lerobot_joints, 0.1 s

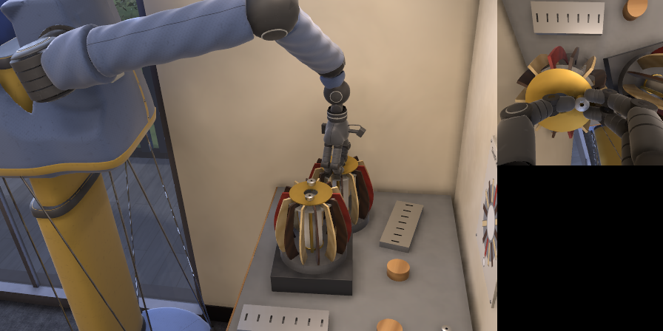R joints 104 4 -127 92 -54 12 -72, 759 93 215, 0 0 -100, -35 -94 0, 12, tips 0 -18 158, 15 16 159, -15 16 160. Torso joints 894. Base. Camera 779 -1311 1071, -19 84 -51, 98 16 -10
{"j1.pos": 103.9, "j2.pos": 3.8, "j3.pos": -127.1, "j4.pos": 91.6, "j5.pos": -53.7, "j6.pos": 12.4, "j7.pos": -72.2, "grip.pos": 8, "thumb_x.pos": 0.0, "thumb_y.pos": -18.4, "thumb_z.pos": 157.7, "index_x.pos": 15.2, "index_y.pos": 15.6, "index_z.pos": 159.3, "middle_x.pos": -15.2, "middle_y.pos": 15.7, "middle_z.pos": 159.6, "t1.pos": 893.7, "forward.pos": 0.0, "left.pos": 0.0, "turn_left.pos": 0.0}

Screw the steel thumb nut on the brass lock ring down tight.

{"j1.pos": 101.5, "j2.pos": 5.5, "j3.pos": -123.0, "j4.pos": 90.9, "j5.pos": -58.1, "j6.pos": 10.6, "j7.pos": -48.4, "grip.pos": 0, "thumb_x.pos": 0.0, "thumb_y.pos": -5.7, "thumb_z.pos": 151.1, "index_x.pos": 15.2, "index_y.pos": 5.5, "index_z.pos": 154.2, "middle_x.pos": -15.2, "middle_y.pos": 4.2, "middle_z.pos": 154.2, "t1.pos": 891.7, "forward.pos": 0.0, "left.pos": 0.0, "turn_left.pos": 0.0}
